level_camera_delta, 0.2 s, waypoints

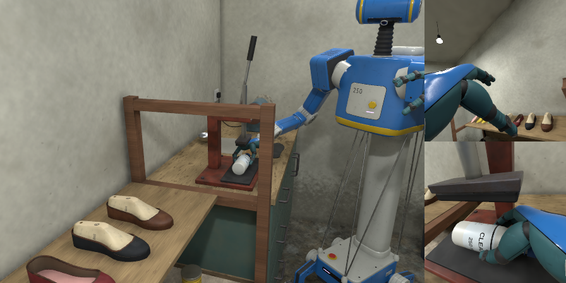R 137 570 1372, -25 66 -71, -95 -1 33, 53, tips 17 13 124, 21 82 125, 4 80 126. L 510 169 846, -85 49 17, 52 77 36, 96, tips 15 12 123, 21 -106 124, 4 -106 125. Base. Camera 632, 0 32 95, 100 1 0

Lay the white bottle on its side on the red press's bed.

R500503500500500500506t500496500i500504500m500504500 L499500500 B500500500
